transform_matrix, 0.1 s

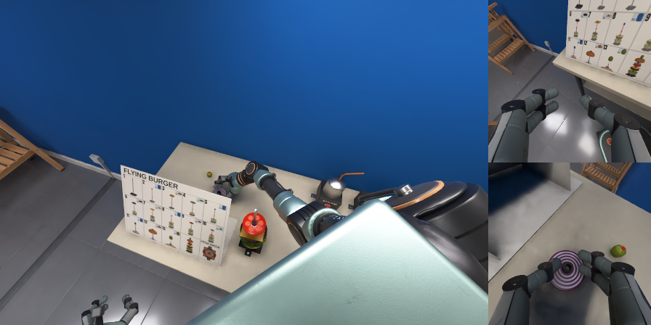R 576 -171 897, 40 57 -72, 91 -32 26, 24, tips 0 -21 145, 12 20 146, -12 21 146. L 321 240 1046, 73 0 -69, -26 -93 -27, 32, tips 0 25 146, 12 -24 147, -12 -24 147. Base. Head -30 52. Camera 117 -38 1700, 53 -31 -79, -50 -87 0
right matrix: 0.082 0.913 0.400 0.576 0.755 -0.319 0.573 -0.171 0.651 0.255 -0.715 0.897; gripper: 0.024; thumb: 0.000 -0.021 0.145; index: 0.012 0.020 0.146; middle: -0.012 0.021 0.146
left matrix: 0.634 -0.260 0.728 0.321 -0.375 -0.927 -0.005 0.240 0.676 -0.270 -0.686 1.046; gripper: 0.032; thumb: 0.000 0.025 0.146; index: 0.012 -0.024 0.147; middle: -0.012 -0.024 0.147
base: 0.000 0.000 0.000
head: -0.523 0.907

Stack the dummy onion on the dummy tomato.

right matrix: 0.082 0.913 0.400 0.576 0.756 -0.318 0.572 -0.171 0.649 0.256 -0.716 0.890; gripper: 0.023; thumb: 0.000 -0.021 0.146; middle: -0.012 0.020 0.146
left matrix: 0.634 -0.260 0.728 0.321 -0.375 -0.927 -0.004 0.240 0.676 -0.271 -0.685 1.046; index: 0.012 -0.025 0.147; middle: -0.012 -0.025 0.147
